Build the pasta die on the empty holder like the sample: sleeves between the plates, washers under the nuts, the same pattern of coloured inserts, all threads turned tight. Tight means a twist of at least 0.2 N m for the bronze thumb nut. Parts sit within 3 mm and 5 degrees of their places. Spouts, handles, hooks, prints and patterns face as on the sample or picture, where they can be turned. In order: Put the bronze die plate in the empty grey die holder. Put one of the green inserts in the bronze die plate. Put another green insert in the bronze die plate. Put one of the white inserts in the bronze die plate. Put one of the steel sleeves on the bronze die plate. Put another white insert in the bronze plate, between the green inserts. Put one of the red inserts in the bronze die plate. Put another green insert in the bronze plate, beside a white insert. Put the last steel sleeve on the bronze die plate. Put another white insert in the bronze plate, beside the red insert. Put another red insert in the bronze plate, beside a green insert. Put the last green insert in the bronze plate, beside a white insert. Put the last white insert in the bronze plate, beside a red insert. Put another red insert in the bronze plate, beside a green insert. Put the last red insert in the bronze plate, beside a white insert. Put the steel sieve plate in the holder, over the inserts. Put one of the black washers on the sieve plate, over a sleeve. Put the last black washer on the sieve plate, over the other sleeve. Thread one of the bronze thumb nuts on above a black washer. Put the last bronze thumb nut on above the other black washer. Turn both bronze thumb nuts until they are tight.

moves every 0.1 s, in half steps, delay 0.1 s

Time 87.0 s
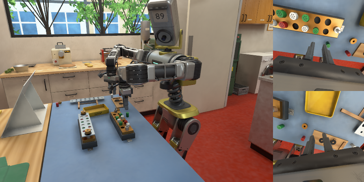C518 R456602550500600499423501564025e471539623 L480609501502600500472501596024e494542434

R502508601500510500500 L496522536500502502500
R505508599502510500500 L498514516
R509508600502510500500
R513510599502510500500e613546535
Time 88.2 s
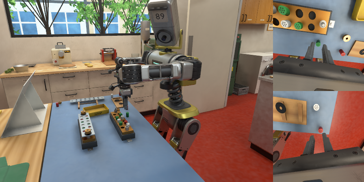C518 R465612611500600500438500578025e532560638 L479613508500600499473501596024e492543439

hold
hold
hold
hold
R497512497500492500505 L505514503502500500506
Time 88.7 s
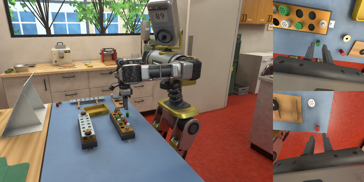C518 R465613613500600500438500579025e533560638 L479613508500600499473501596024e492543439

R493526494500484500500 L511528505
R491538494500480500500 L513538505
R493542494500480500500 L513542505500498500500
R497536497500482500500e492504500 L507534504
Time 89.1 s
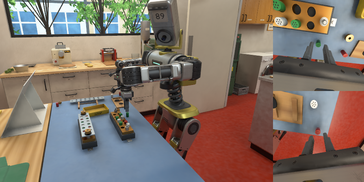C518 R463619612500600500429500571030e530558638 L482620509500600500473500596030e492548440

R498524500500482500500 L502524500
R498512500 L500512500
R500504500
hold
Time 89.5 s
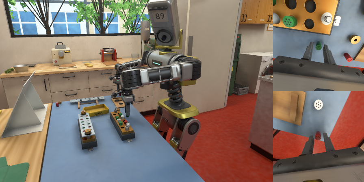C518 R463624612500600500423500563030e529559638 L482624510500600500472500596030e492550441

hold
R500500500500500500480 L500500500500500500480
hold
R500500500
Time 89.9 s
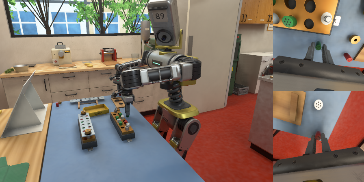C518 R463624612500600500423500563017e529559638 L482624510500600500472500596017e492550441

hold
R500498500500500500493
R500494500 L500494500500500500493
R500486500 L500486500
R500470500 L500472500
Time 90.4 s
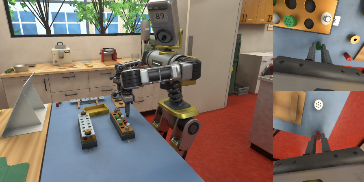C518 R463623612500600500423500563017e529558638 L482623510500600500472500596017e492549441

R499458496 L500458498
R494450472500502500500e485500503 L499452487
R490448444500506500500e462502504 L496454472
R485454419500510500500e436494504 L493462456500498500500
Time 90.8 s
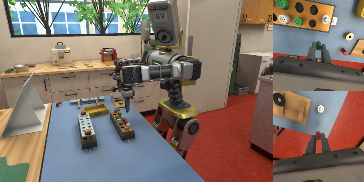C518 R462612605500600500424500565017e526558639 L482613507500600500472500596017e493543437

R484462404500512500500e417484504 L490470443
R486468397500512500500e402476499 L490478434500496500500
R488470395500514500500e393468491 L490482432
R491474393498514500500e389458482 L490486432498498500500
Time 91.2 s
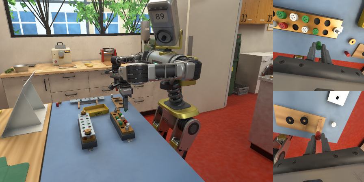C518 R459604583500600501430499572017e504553639 L480607493500600500470499595017e500540424

R493478394498514500500 L490490432498498500500
R497480393498514500500 L489492430500496500500
R499480391498514500500 L489494430
R504482390500516500500 L491496430500498500500
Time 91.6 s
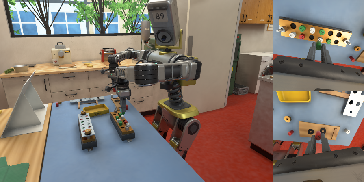C518 R458599559500600500438500579017e478541628 L478605477500600500468500595017e508538413

R506486391500516500500e399440410 L491498430498498500500
R510490392498516500500 L489500430498496500500
R514490392498516500500 L489500430
R520494392498516500500 L489504430500498500500
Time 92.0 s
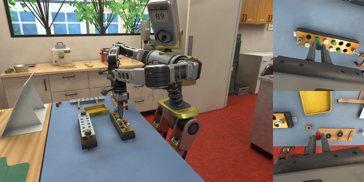C518 R460597535501600500448500586017e458530606 L475605462500600500466500594017e518539405

R524498393498516502500 L490506432500498500500
R527504395500514502500e459478380 L493510449498498500500
R531510396500514500500e470484379 L495510468498498500500
R534524401498516500500e479500383 L497506485
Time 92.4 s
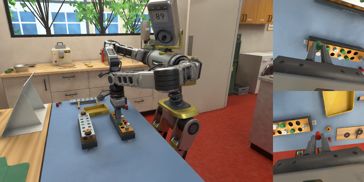C518 R466598512500600501458499591017e448525579 L473607450500600499465501594017e523540400

R534538411498514500500e486514395 L499502496
R523546442498508500500e494520427
R512542474500504500500e496522462
R502524492e497514487
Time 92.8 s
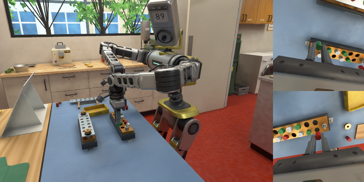C518 R471607498500600500465500594017e446529562 L473607450500600499464501593017e524540400

R500508498
hold
hold
R500512502
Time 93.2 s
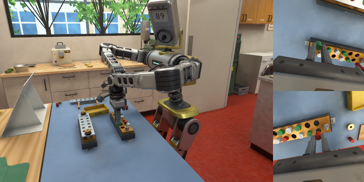C518 R472608498500600500465500594017e446530561 L473607450500600499464501593017e524540400

R500524502
R500530502
R500532500
R500528500
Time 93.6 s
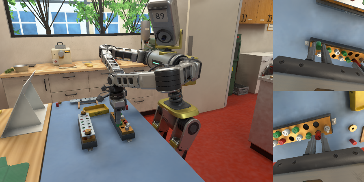C518 R471614498500600500465500594017e446533560 L473607450500600499464501593017e524540400

R500522500
R502512500
hold
hold
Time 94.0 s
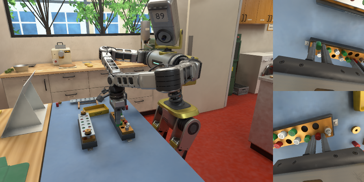C518 R471617498500600500465500594017e445535560 L473607450500600499464501593017e524540400

R500502500500500500510
R500498500500500500507
R500490500
R500478500
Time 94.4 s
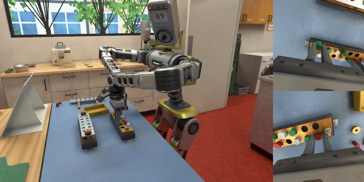C518 R471616498500600500465500594024e446534560 L473607450500600499464501593017e524540400

R500468500
R499460504
R496446520
R491438541
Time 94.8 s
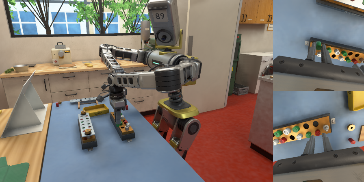C518 R471607500500600500465500594024e446530564 L473607450500600499464501593017e524540400

R484446570e512466587
R479460594
R477474603500498500500 L501496506
R474486607 L503492513
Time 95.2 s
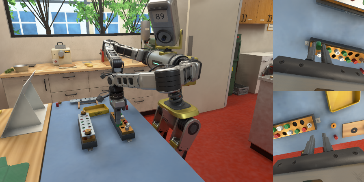C518 R467597518500600499465501594024e450525587 L473607450500600499464501593017e524540400

R474494609 L505492522
R474498609502498500500 L508494528
R474502607 L507496532
R474506607502498500500 L507498532
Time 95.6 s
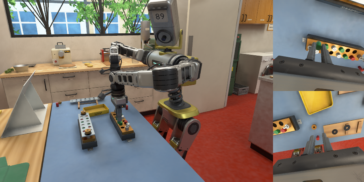C518 R461596542500600499464501593024e464532614 L475605456500600499464501593017e521539402

R476510609 L509500533
R474514609500498500500 L509500533e483492513
R474518607 L507500532
R474520607502498500500 L507500532
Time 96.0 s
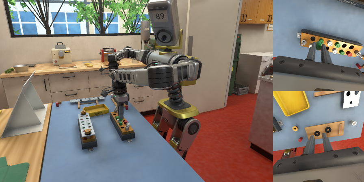C518 R456599566500600498462501593024e486544633 L477605463500600499464501593017e517538405

R474524607e591550534 L507502532
R474528607e583544524 L507502532
R475536603502498500500e570534516 L507504532
R479542596e554522508 L508506530
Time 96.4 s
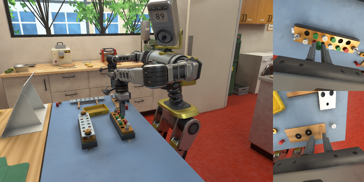C518 R451605589500600499461501592024e504554638 L478606471500600499464501593017e513538409

R485544568e534514503 L505508522
R491538539 L503506513
R494522517 L503504507
hold
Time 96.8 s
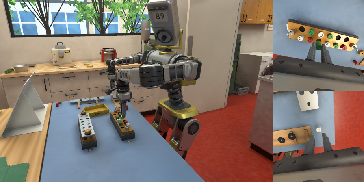C518 R449613600500600499461500592024e510556639 L479607474500600499464501593017e510539411

hold
hold
hold
R495512497500504500506 L500512500502500500500
R489528495500510500500 L500524502
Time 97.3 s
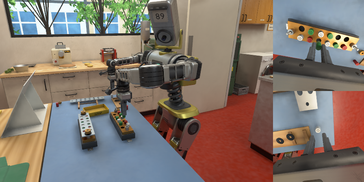C518 R448614600500600500462500593028e509555639 L479608474500600500464500593017e510540411

R487538495500514498500 L500532502
R486542497500514500500 L500534500
R492534498500512500500 L500528500
R498524500500512500500e490488500 L500522500
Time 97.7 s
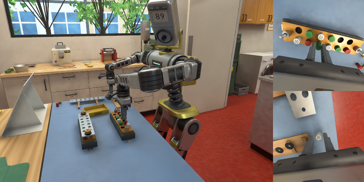C518 R446622599500600500471500596030e504553638 L479615474500600500464500593017e510544411

R500512500 L500512500
hold
hold
hold
R500500500500500500480 L500500500500500500510
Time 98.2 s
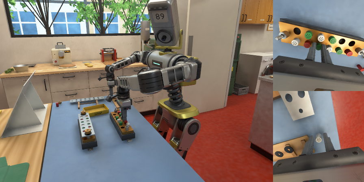C518 R446624599500600500475500597030e504552638 L479616474500600500464500593017e510545411

L500498500500498500507
R500494500 L500488500
R500486500 L500478500500500500500
R500470500 L500468500
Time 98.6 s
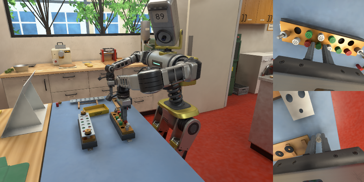C518 R446623599500600500475500597017e504552639 L479614475500600500464500593024e510543411

R501456496500500500493 L502464498
R503446478 L514472493501492496500
R506442456 L525482487503486495500
R511448433500498500500 L532490485503482495500
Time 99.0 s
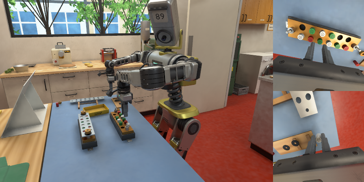C518 R446611594500600500475500597017e503551638 L482608473502600501459500591024e513540409

R514456417 L536494483503478495500
R516462407500498500500 L538498484504478493500
R515468403500496500500 L537500482504478493500e529496480
R515474403 L537502482504478493500
